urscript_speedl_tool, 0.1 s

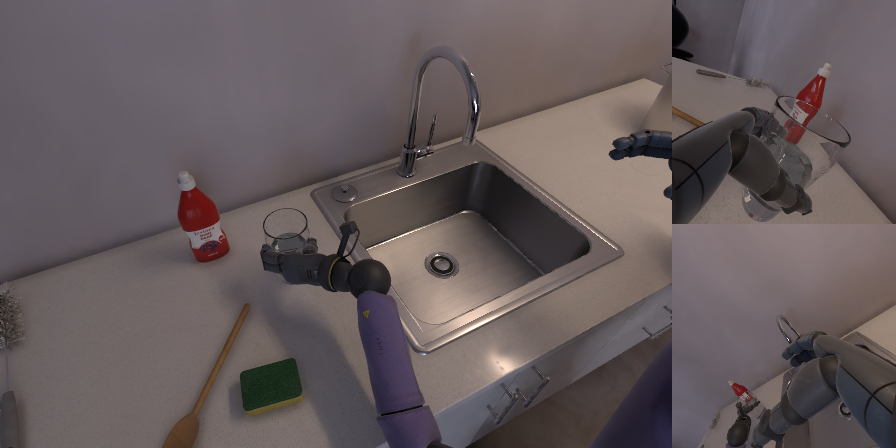R 422 346 441, -97 17 -15, -15 2 99, 83, tips 17 -11 104, 26 92 107, 7 92 107. L -105 583 517, -29 42 86, 95 1 31, 74, tips 15 4 106, 26 -86 107, 7 -86 107. Camera 667, -2 71 70, 100 3 0

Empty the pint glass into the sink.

speedl(in_tool([0.000, 0.000, 0.000, 0.00, 0.00, 0.00]), a=5) # right
rq_move(0) # right
set_thumb([0.000, 0.000, 0.000]) # right
set_index([0.000, 0.000, 0.000]) # right
set_middle([0.000, 0.000, 0.000]) # right
speedl(in_tool([0.040, -0.001, -0.014, 0.00, 0.00, 0.00]), a=5) # left
rq_move(72) # left
set_thumb([0.000, 0.000, 0.000]) # left
set_index([0.000, 0.021, -0.006]) # left
set_middle([0.000, 0.000, 0.000]) # left
